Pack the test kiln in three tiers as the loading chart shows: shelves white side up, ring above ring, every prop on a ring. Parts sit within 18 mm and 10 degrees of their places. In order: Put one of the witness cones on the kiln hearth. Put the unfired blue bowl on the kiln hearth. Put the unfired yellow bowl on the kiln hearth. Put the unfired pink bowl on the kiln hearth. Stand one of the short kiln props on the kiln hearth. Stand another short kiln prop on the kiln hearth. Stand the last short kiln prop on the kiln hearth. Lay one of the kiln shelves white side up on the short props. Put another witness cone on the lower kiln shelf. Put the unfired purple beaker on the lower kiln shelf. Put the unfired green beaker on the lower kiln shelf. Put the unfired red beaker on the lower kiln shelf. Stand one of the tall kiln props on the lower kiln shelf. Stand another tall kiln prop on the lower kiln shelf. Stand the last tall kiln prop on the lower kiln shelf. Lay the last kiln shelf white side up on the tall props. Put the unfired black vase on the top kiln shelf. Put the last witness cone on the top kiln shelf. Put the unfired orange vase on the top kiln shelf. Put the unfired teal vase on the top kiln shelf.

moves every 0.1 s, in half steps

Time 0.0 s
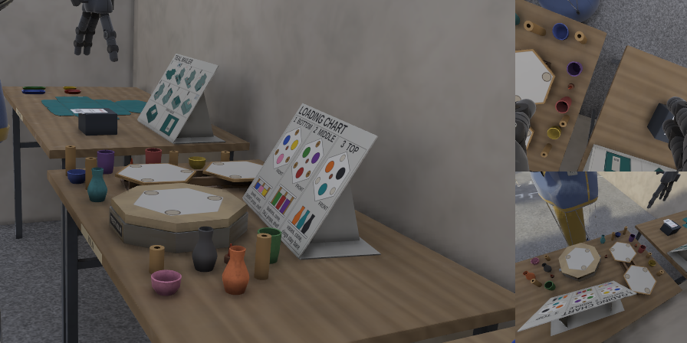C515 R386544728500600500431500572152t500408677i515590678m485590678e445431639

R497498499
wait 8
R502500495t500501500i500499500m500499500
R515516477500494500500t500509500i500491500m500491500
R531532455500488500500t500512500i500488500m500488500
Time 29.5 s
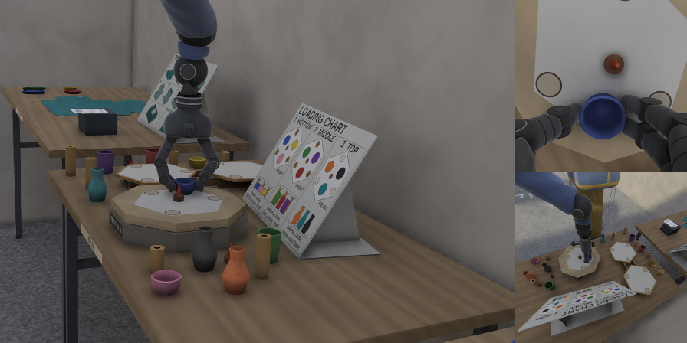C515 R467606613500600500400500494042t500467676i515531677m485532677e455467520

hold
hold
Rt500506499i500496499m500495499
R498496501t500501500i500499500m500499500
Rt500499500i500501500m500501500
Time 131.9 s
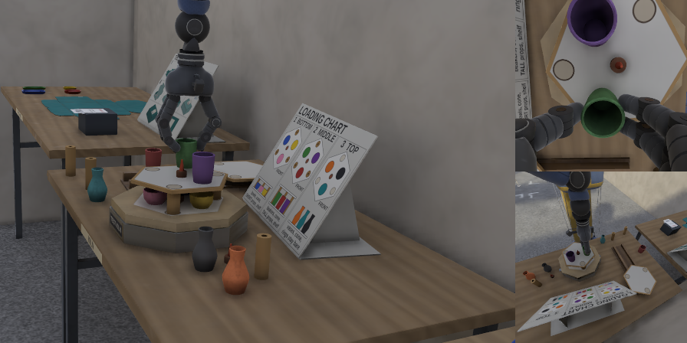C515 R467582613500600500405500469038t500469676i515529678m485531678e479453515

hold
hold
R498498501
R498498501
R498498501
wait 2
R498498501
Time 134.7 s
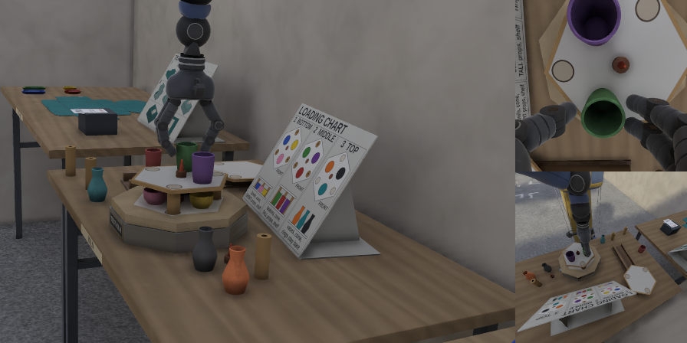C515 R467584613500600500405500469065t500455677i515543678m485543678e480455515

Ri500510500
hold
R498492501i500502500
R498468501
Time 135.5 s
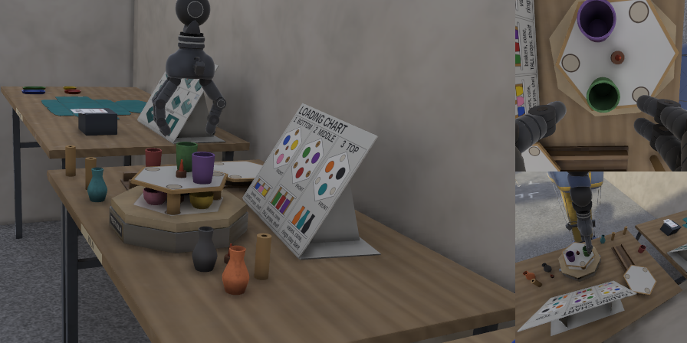C515 R466572615500600500405500469084t500446676i515553678m485553678e479447516

R467468590e505484585
R463488604498504501500e506498600
R463500608500506500500e498488613
R460510607500508500500e491476616
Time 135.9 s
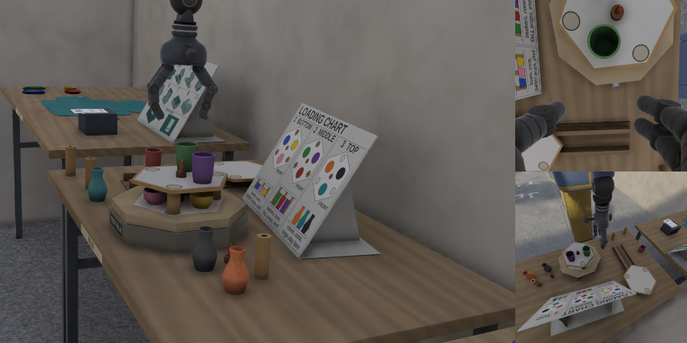C515 R460567634500600500404500471084t500446676i515553678m485553678e479444538

R461514605502510499500e489490611
R461520605502510499500e490518606
R463522604502510499500e489530602
R464524603500510500500e484532602
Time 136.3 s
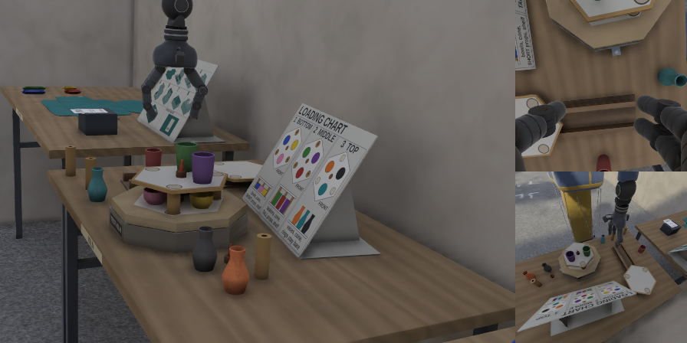C515 R451572658500600500402500479084t500446676i515553678m485553678e476444562

R463524604502512499500e481534599
R463526604502512499500e476534599
R464526603502512499500e473534594
R463528604502510499500e469538594
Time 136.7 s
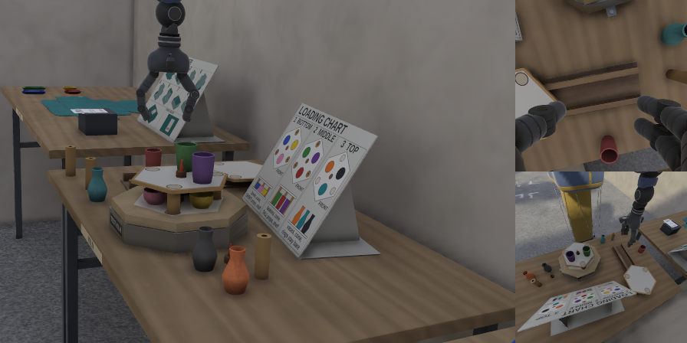C515 R444578681500600500401500487084t500446676i515553678m485553678e471451584

R464528601502510499500e462538598
R464530603502510499500
R466532602502510499500
R467536599502508499500
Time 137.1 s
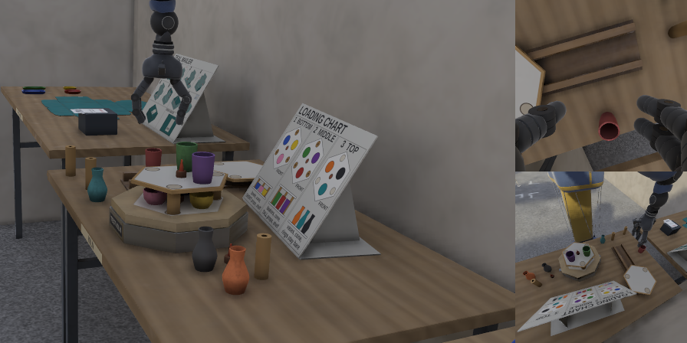C515 R437584702499600500400499495084t500446676i515553678m485553678e462458604

R466540598501506497500
R471548589501506497500
R475556575e449546573
R486560547
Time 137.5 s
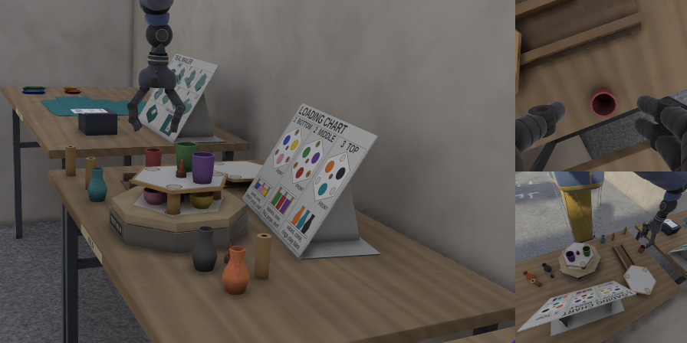C515 R431595721499600499400499499085t500446676i515553678m485553678e450468622

R491556522
R497536504
hold
R501498497
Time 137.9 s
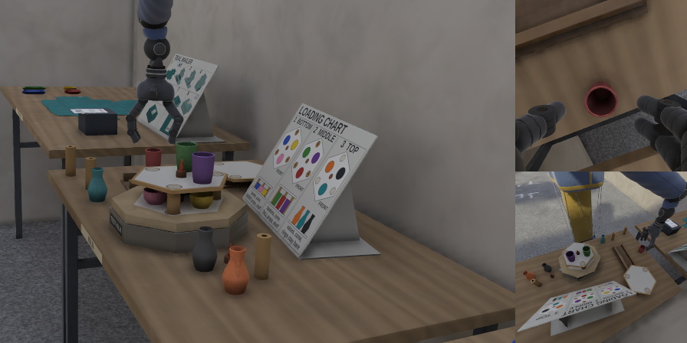C515 R430603724500600499400500499085t500446676i515553678m485553678e447473626

hold
R499500498t500504500i500496500m500496500
R499516498t500512500i500488500m500488500
R501536497t500512500i500488500
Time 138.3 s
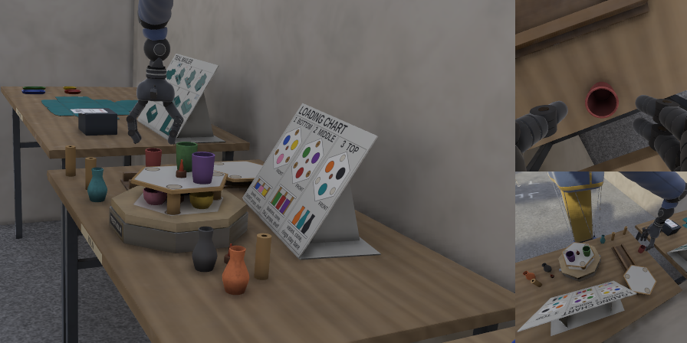C515 R430603724500600500400500499081t500448676i515551678m485551678e447474625

R501546497t500512500i500488500m500488500
R501542497502500499500t500512500i500488500m500488500
R499530498t500512500i500488500m500488500
R497518499t500501500i500499500m500499500
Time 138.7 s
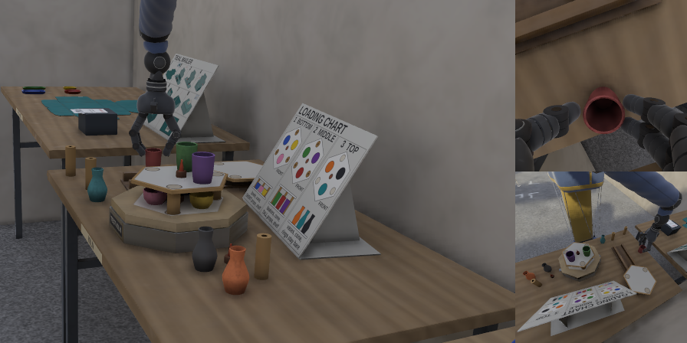C515 R431613723500600500400500499046t500465677i515534678m485534678e447481626

R497506499t500503499i500498499m500497499
R497500499t500509498i500493498m500493498
Rt500514497i500489498m500488498
R498500501m500490498
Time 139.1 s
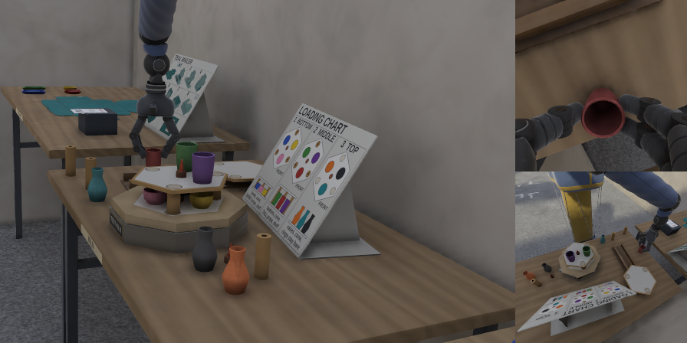C515 R430615723500600501400500499039t500469676i515530677m485531678e447481626

Rm500490498
hold
hold
R499470498
R500442491
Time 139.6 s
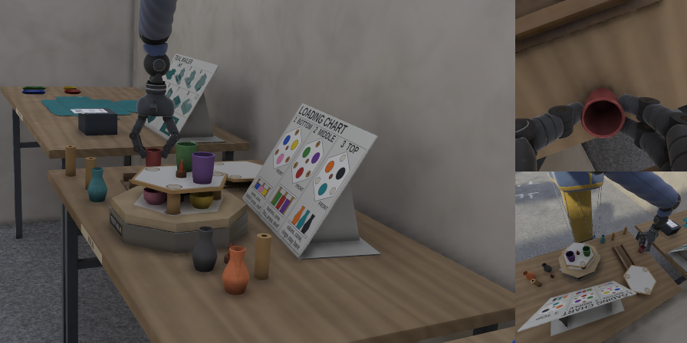C515 R430614723500600501400500499038t500469676i515529677m485531678e447481625

R504422469500502500500e529448470
R506422441498504501500e543444452
R509428419498506501500
R511440407498506501500
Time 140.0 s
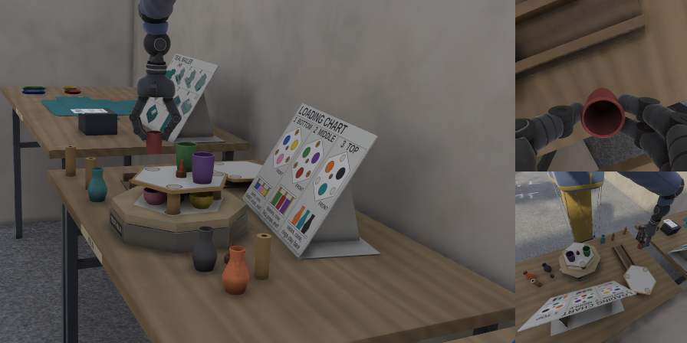C515 R432598713501600501400501501038t500469676i515529677m485531678e455469615

R512450400498506501500
R513454397498506501500e553466409
R512460395498508501500e549468406
R512462395498508501500e542472410
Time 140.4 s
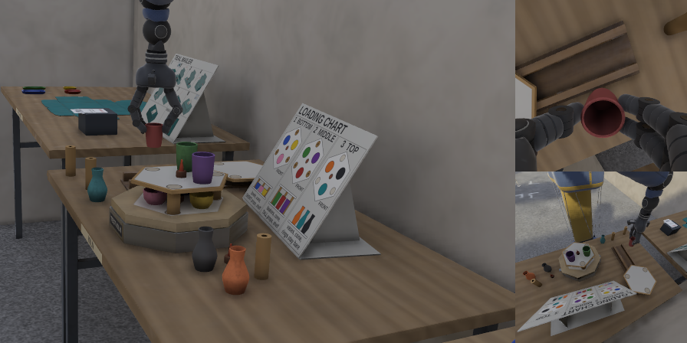C515 R435588692501600501400501506038t500469676i515529677m485531678e467461596

R513464393498508501500e541478403
R514466394498508501500e536480403
R514468394496508502500e532478403
R513470393496508502500e529480398
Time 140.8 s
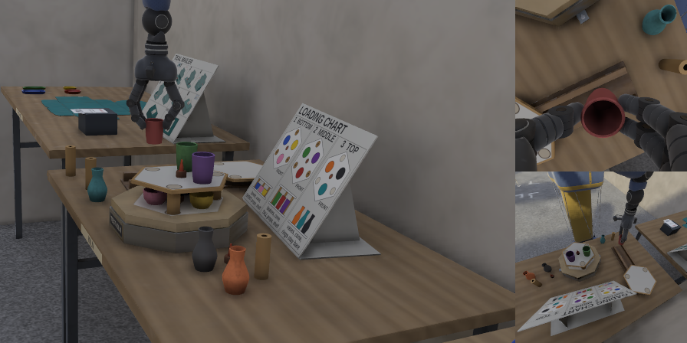C515 R439581670501600501401501512038t500469676i515529677m485531678e474456575

R513470393498508501500e523482399
R514470394498508501500e519480396
R514472394496508502500e518484393
R514474394498508501500e512484391
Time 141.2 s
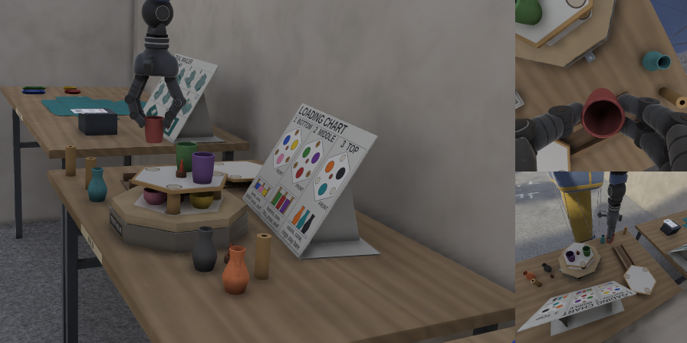C515 R442576650501600501401501517038t500469676i515529677m485531678e479451553

R514474394498508501500e509488388
R514476394498508501500e503488386
R516478394498508501500e498488385
R517480391498508501500e493490378
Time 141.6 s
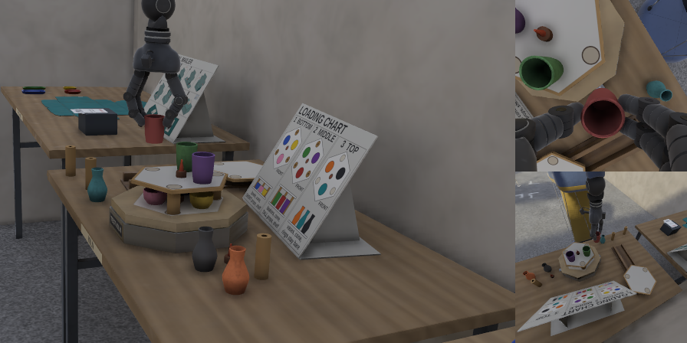C515 R446571624501600501403500523038t500469676i515529677m485531678e480448528

R515484392498506501500e488498383
R518490393498506501500e484502378
R518502397e480510385
R516516407498504501500e479520396
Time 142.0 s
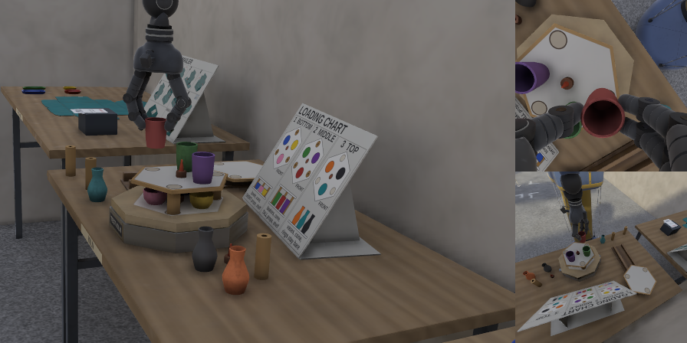C515 R450570602500600501404500527038t500469676i515529677m485531678e476447503

R511534429
R509548455
R503552479497502499500
R499542494
